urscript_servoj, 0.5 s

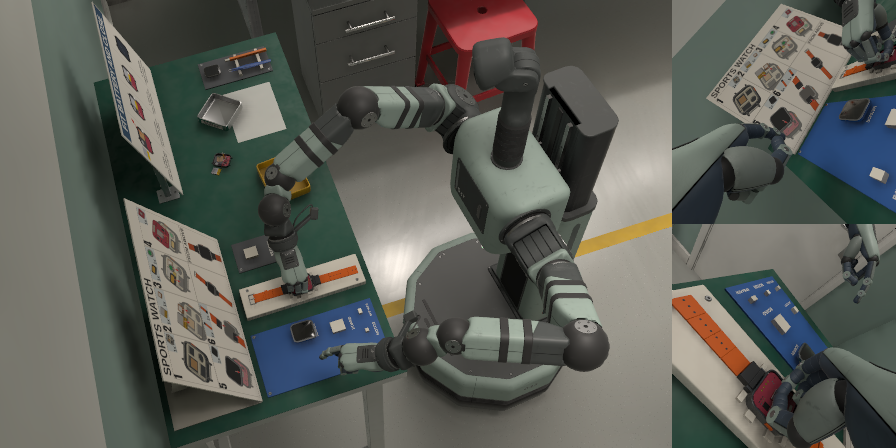R joints 130 -4 9 70 -43 -42 -41, 552 7 25, -1 -1 -100, 9 100 -1, 0, tips 15 36 90, 16 44 91, 6 37 60, -8 34 53. L joints 157 59 33 112 31 -6 -60, 540 258 100, 28 -12 -95, -86 41 -30, 0, tips 28 -65 79, 24 -92 102, 5 -34 53, -9 -32 49. Torso joints 530. Base. Camera 702 841 1647, -15 -50 -85, -92 38 -6
servoj([2.2719, -0.0680, 0.1653, 1.2191, -0.7495, -0.7254, -0.7234]) # right
rq_move(255) # right
set_thumb([0.015, 0.036, 0.090]) # right
set_index([0.016, 0.044, 0.091]) # right
set_middle([0.006, 0.037, 0.060]) # right
set_ring([-0.008, 0.034, 0.053]) # right
servoj([2.7375, 1.0335, 0.5754, 1.9577, 0.5482, -0.1087, -1.0522]) # left
rq_move(255) # left
set_thumb([0.028, -0.065, 0.079]) # left
set_index([0.024, -0.092, 0.102]) # left
set_middle([0.005, -0.034, 0.053]) # left
set_ring([-0.009, -0.032, 0.049]) # left
set_torso([0.530])
set_base([0.000, 0.000, 0.0000])

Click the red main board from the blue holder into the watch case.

servoj([2.2221, -0.0804, 0.1499, 1.2122, -0.7406, -0.6903, -0.7511]) # right
rq_move(254) # right
set_thumb([0.021, 0.064, 0.063]) # right
set_index([0.023, 0.019, 0.065]) # right
set_middle([0.006, 0.037, 0.056]) # right
set_ring([-0.008, 0.034, 0.050]) # right
servoj([2.7232, 1.0252, 0.5766, 1.9435, 0.5395, -0.1139, -1.0537]) # left
set_thumb([0.028, -0.065, 0.080]) # left
set_ring([-0.009, -0.032, 0.050]) # left
set_base([0.000, 0.000, 0.0001])
